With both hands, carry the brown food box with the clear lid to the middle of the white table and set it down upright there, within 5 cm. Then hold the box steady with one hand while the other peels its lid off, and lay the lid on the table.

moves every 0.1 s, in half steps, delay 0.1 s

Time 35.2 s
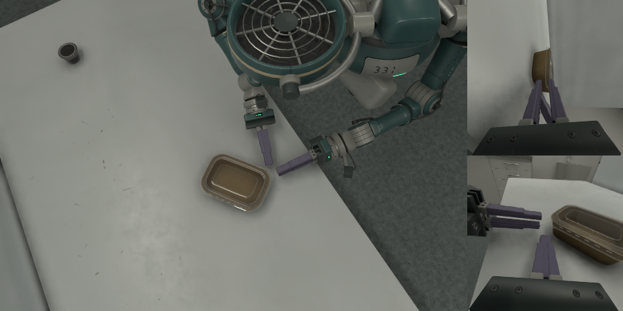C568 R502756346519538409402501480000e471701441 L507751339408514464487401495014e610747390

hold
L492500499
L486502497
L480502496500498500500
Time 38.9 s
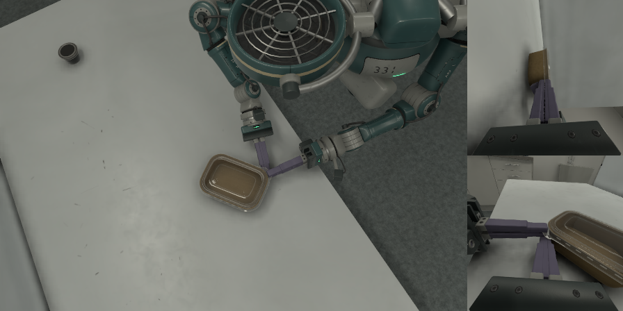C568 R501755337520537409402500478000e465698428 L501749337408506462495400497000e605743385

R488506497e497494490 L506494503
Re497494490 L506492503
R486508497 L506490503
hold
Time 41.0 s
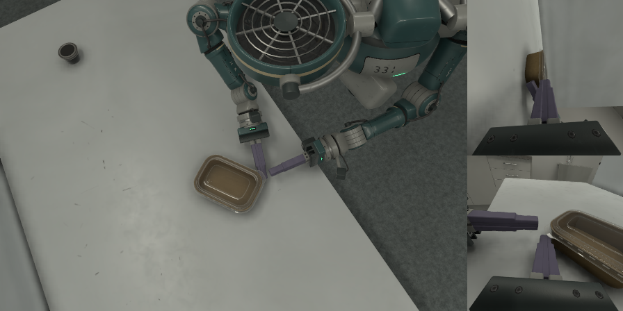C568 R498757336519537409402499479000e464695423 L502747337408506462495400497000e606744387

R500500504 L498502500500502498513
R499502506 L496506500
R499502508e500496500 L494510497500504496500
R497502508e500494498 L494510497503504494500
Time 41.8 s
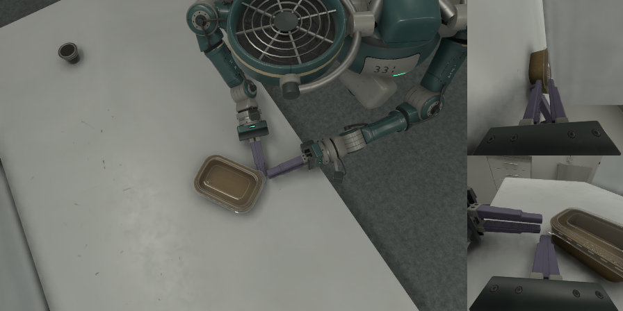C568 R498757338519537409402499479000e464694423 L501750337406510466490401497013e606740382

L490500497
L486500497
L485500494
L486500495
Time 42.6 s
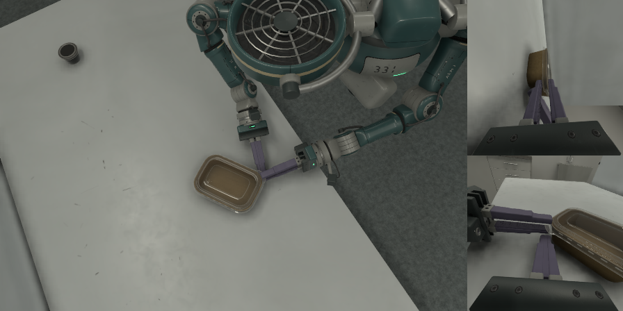C568 R498757338519537409402499479000e464694423 L496750335406510466490401497013e602736379

hold
L500500500500500500487
hold
hold
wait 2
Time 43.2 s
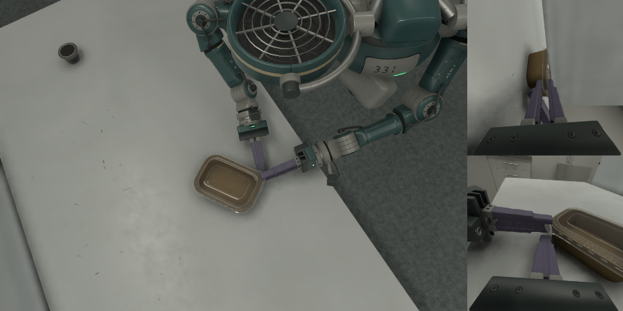C568 R498757338519537409402499479000e464694423 L496749335406509466491400497004e602736379

hold
hold
L500504500
L500504500500500500500
L500502500500500502500
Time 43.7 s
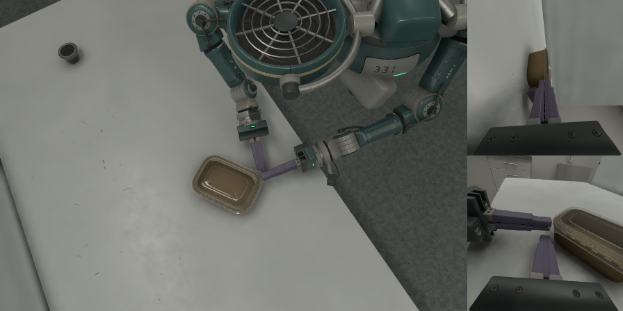C568 R498757338519537409402499479000e464694423 L496750335406509466491400497000e602736379

R498500498
R496498496500502500500 L500500500500500502500
R497496492500504500500 L500498500498500504500
R497494490500504500500 L500496500
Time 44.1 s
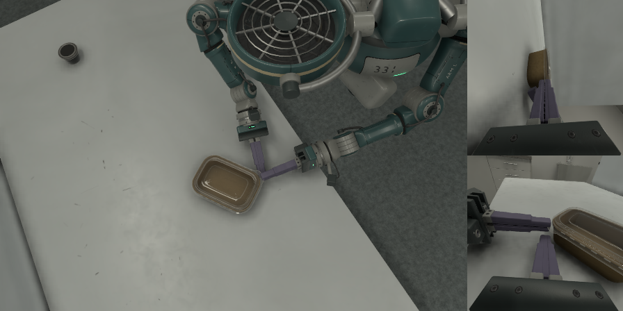C568 R497757338519537409402499480000e464694423 L496750335406507466493400498000e603735377

R495492489500504500500 L500496500500502502500
R495494491502504498500 L500496500
R497496494
R498500498500502500500 L500498500
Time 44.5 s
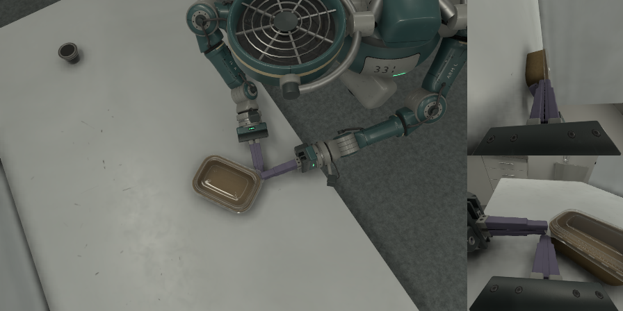C568 R496756336516538409402500483000e464694423 L496749335406505467495400498000e603734376

R500500500
hold
hold
L500496500
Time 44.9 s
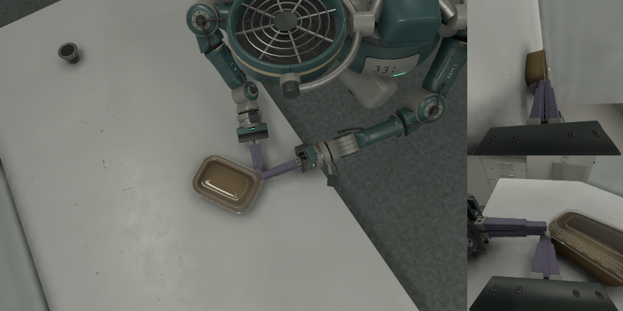C568 R496755335516537409401500483000e464694423 L497749335406505467495400498000e603734376

L500490500
L498480500
R500500500500500500510 L500470500
R500500504500500500506 L507462495500498500500
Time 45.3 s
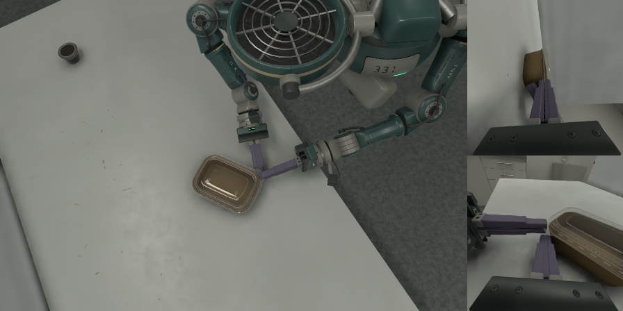C568 R496755335516537409401500483000e464694423 L496745335406506467495400498000e603736378

R499498510500500500508 L518460484500494500500
R500496522 L538470464500488500500
R499492532500500500507 L558482446500482500500
R496480540502498498500 L571494433500480498500
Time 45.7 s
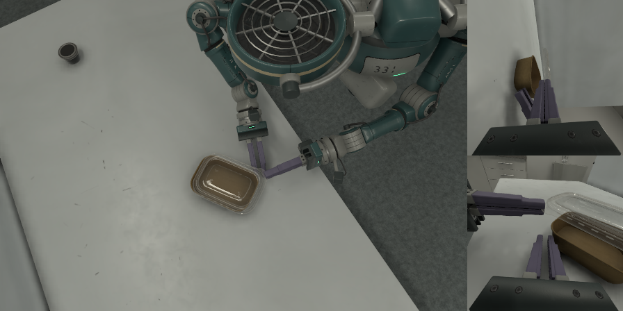C568 R496755339516538409401500483004e465692426 L502739330408506461495400498000e604741384

R490472541502496498500 L571500433500480498500
R491478527e520488558 L545502454500486500500
Re515516544 L516500484
Re511526531
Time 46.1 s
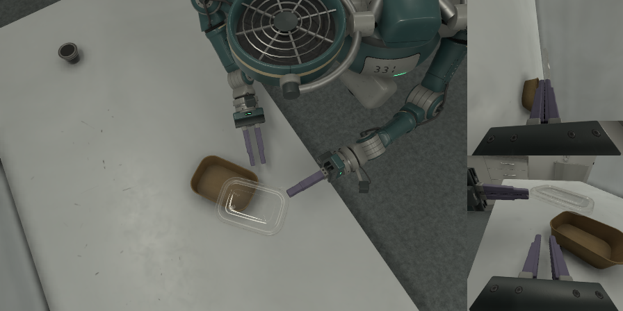C568 R495751345517539409402501482017e469690438 L513739319413507451494400497000e607743384

Re511528529
R498500500e515526528
Re513524526
R500500500e512522521
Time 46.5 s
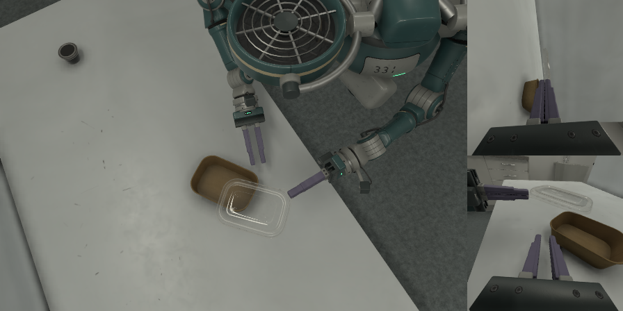C568 R494751345517538409402501482017e471696443 L513739319413507451494400497000e607743384

R500500498500500500506e510522515
R489484505504500498500e516504524 L520502480500494498500
R468458517508500497500 L551502451500486498500
R468456521509498495500 L553502451502486498500
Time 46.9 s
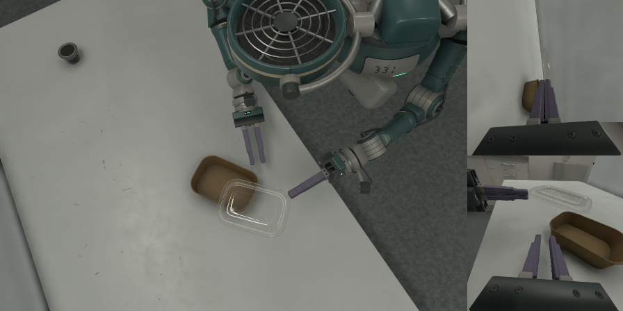C568 R493748346518540410402502482018e475696449 L516739317414507449494400497000e609743384

R483476512e518494522 L529500473502492500500e510502499
R496494502e509512511 Le504500496
Re506516505
Re509522511
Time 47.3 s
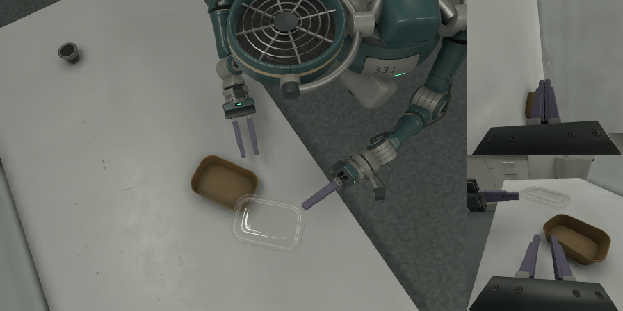C568 R489744348519542411402504481023e477696452 L522739311417508445494400495000e610743383

Re513530513
R500500500500500500505e517540512
R480492502506506499500e507506509 L518502484500494500500
R447480504515516496500e494466497 L545504456500488498500
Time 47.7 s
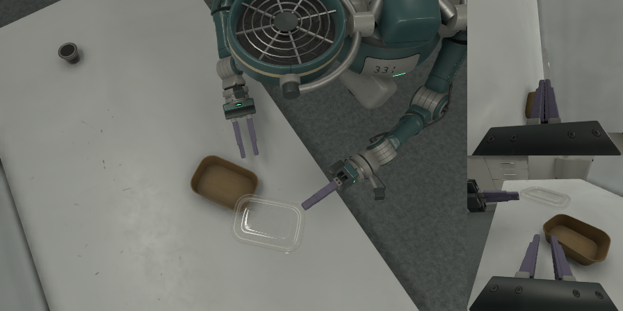C568 R489744348519542411402505481023e480701454 L522739311417508444494400495000e611743383

R425478504521524494500e485436488 L554514447500484498500e513500489
R425482502521530492500e486444482 L543522456502488498500
R435492503519532492500e490462485 L525528476502492498500
R445500506517534492500e495494491 L511526491
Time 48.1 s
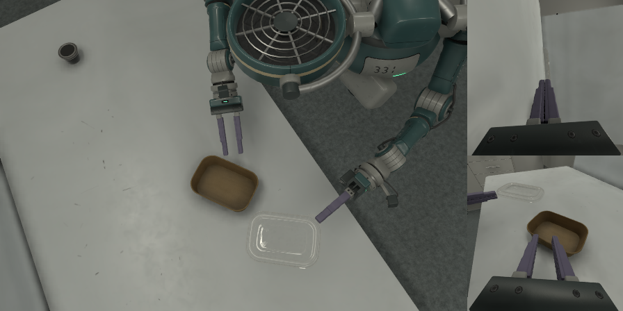C568 R474740349504555417401511503028e477691452 L531743302423510437493400494000e614742382

R449504507517536494500 L504518498500498498500
R453504505515538494500 L500508500
R455506503515538494500
R455506503513536491500
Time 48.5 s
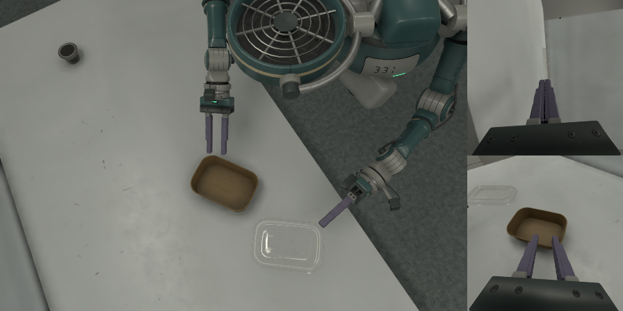C568 R465741350488564424404513526028e475694450 L532745302424510436492401494000e614743382

R463504504511530493500
R476502503507520495500
R486502503504512496500
hold
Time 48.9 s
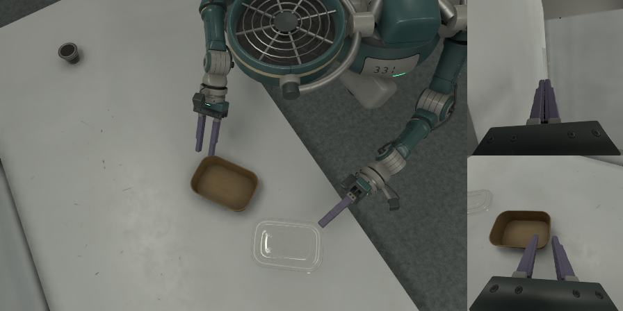C568 R458741351478569431412515544028e473694447 L532745302424510436492401494000e614743382

hold
hold
R499508494
R494516485
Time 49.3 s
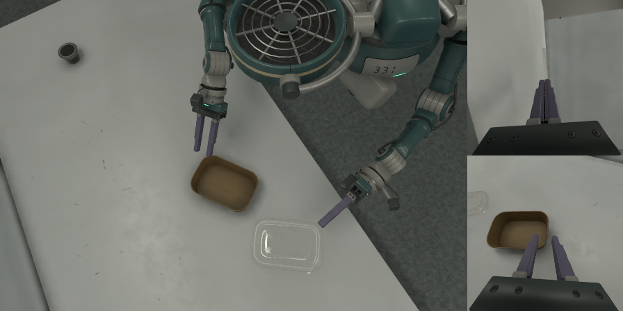C568 R458742350477570432412515545028e473695446 L532745302424510436492401494000e614743382

R489526475500498500500
R485532468
R485534466
R485532470
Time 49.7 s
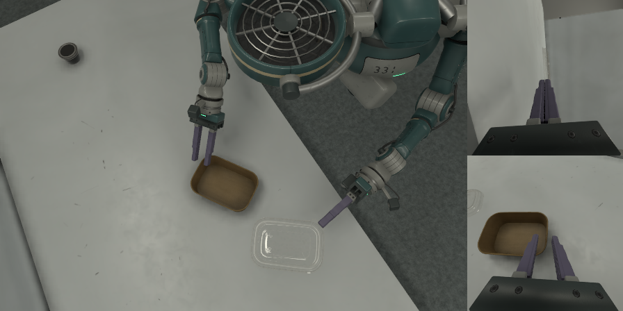C568 R455748344478570432412515544028e469696440 L532745302424510436492401494000e614743382

R489528475
R492522479
R496516483
R495512489
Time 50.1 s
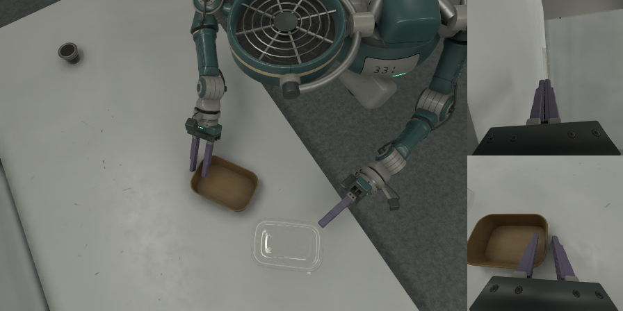C568 R453753340478570432412515544028e467697434 L532745302424510436492401494000e614743382

hold
hold
R500500500
R500500500502498500497
hold
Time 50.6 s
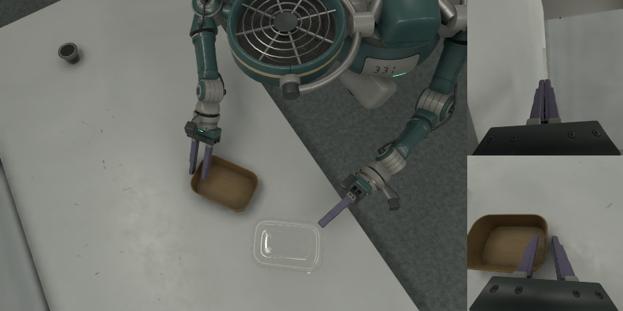C568 R453754339478570432412515544028e467697433 L532745302424510436492401494000e614743382

R500500500500500500500
hold
R500500500500500500497
R500500500
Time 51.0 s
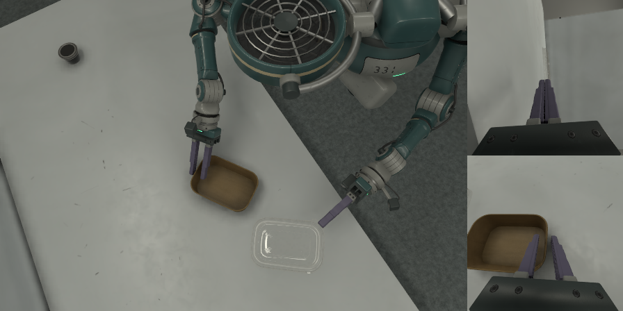C568 R453754339478570432411515544022e467697433 L532745302424510436492401494000e614743382

R500500500500500500497
hold
R500500500500500500497
hold
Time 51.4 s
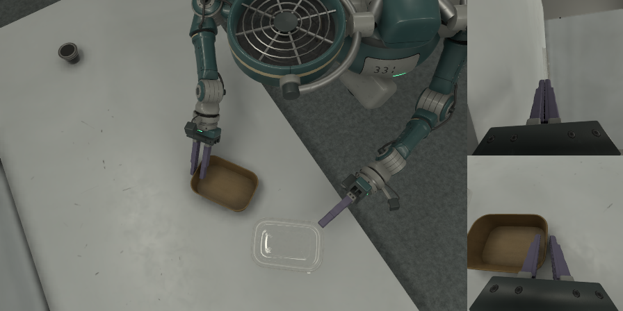C568 R453754339478570432411515544016e467697433 L532745302424510436492401494000e614743382

R500500500500500500497
hold
R500500500500500500497
hold
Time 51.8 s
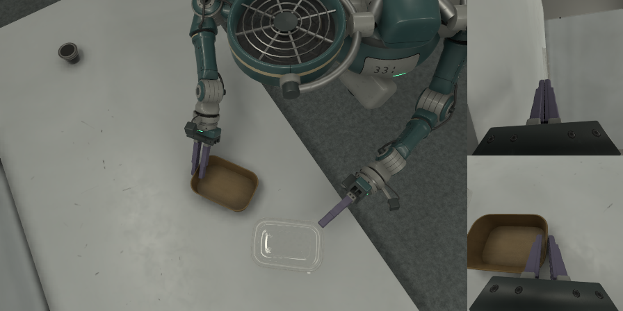C568 R453754339478570432411515544010e467697433 L532745302424510436492401494000e614743382

R500500500500500500497
hold
hold
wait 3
R492500499
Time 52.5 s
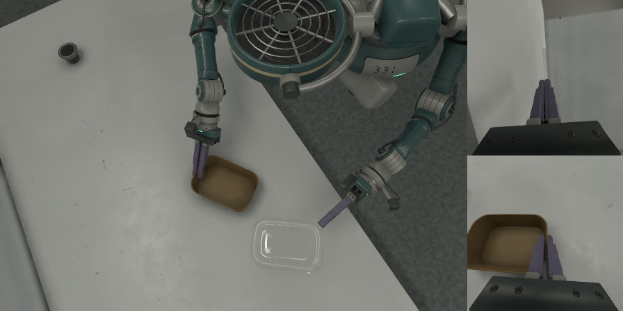C568 R453754339478570432411515544005e467697433 L532745302424510436492401494000e614743382

R484500498
R472500499
R458500500
R444500498
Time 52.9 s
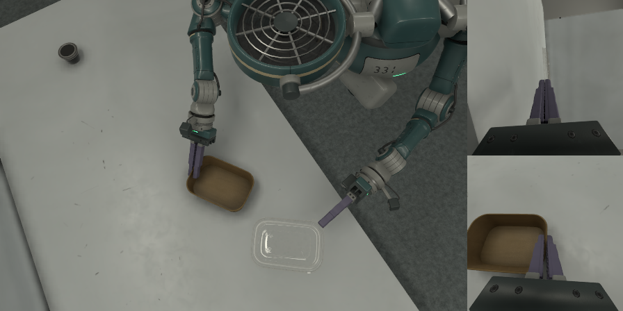C568 R447754339478570432411515544005e467696432 L532745302424510436492401494000e614743382

R434500497
R426500498
R424500498
R424500498
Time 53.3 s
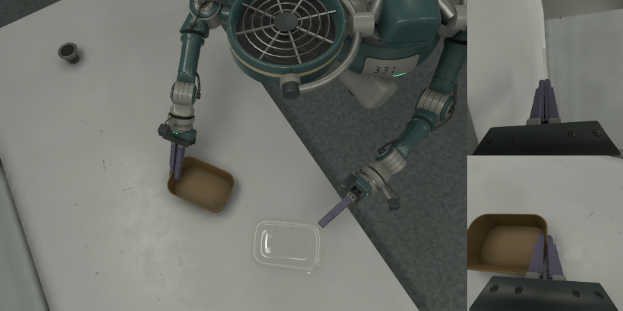C568 R433754338478570432411515544005e465694428 L532745302424510436492401494000e614743382

R428500498
R440500500
R452498499
R466498498
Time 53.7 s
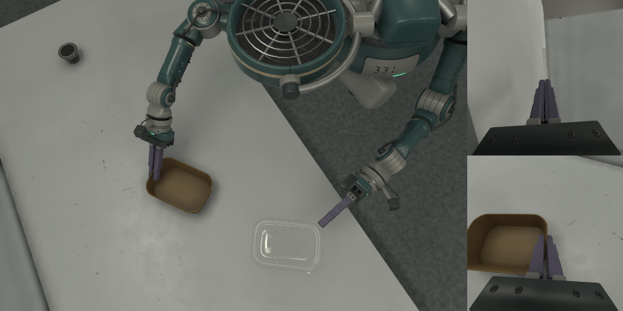C568 R420754338479570432411515544005e464697422 L532745302424510436492401494000e614743382

R476498497
R488500499
hold
hold
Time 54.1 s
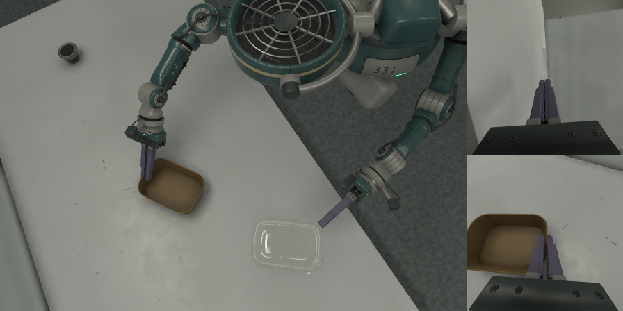C568 R417754338478570432411515544005e464697420 L532745302424510436492401494000e614743382

hold
R500500502500500502525
hold
hold
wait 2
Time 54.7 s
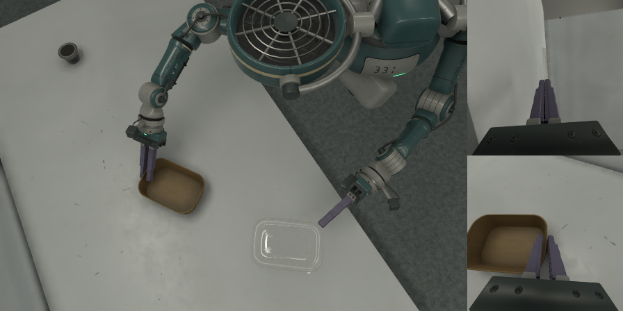C568 R417754338478570432411514544024e464697420 L532745302424510436492401494000e614743382

hold
hold
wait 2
L500504500502500498500
L500508500
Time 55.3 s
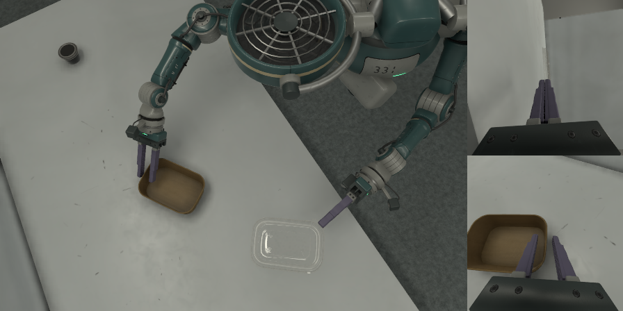C568 R417754338478570432411514544030e464697420 L532745302424511436491401493000e614743382

L500512500504500496500
L500514500505500494500
R502496504 L500516500505500492500
R503488510500500500503 L500516500505500492500
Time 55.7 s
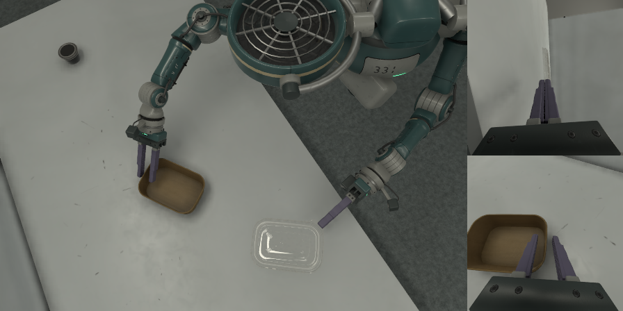C568 R417753338478570432411514544030e464697421 L532748302424516437488401490000e613743382

R506482519e503504524 L500516500505500494500
R509472527500500498510 L500514500
R514462538 L500512500502500498500
R515454546500500500500 L500510500502500498500
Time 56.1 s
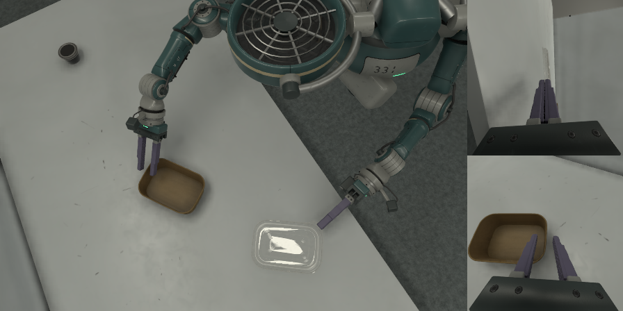C568 R419748344478570432411515544040e465697428 L532751302425519437485402488000e612743382

R515452548 L500508500502500496500
R514458542 L500508500
R511468531 L500508500
R506482517
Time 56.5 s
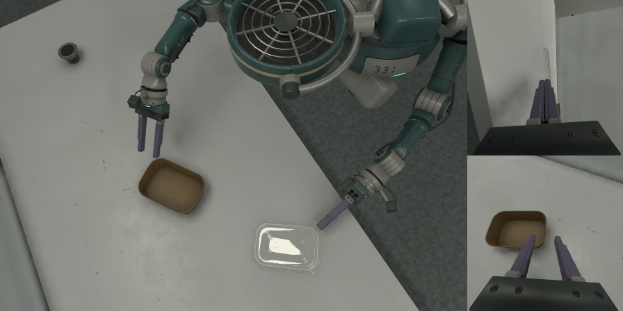C568 R422739352477570432411514544040e468695437 L532753302425521437484402487000e612742382

L500504500502500498500
R500498500
L500500500
hold
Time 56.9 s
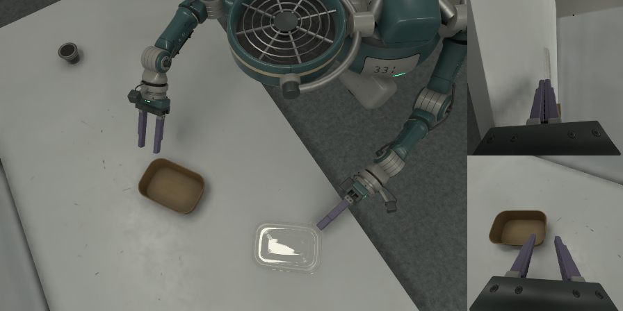C568 R422738353478570432411515544040e469695438 L532753302425521437484402486000e612742382

L500500500500500500513
L500502500500500498500
L500502500502500496500
L500500500505500494500
L498500500509502491500
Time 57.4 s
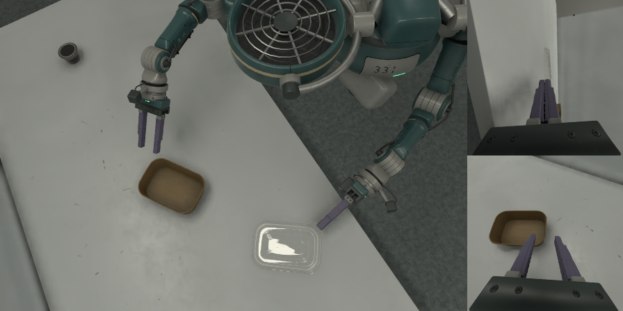C568 R422738353478570432411515544040e469695438 L532753302425524438482403485008e611742382

L496500498511502487500
R500500500 L496504496514500483500
L498510498516498480500
L500512500518500478500
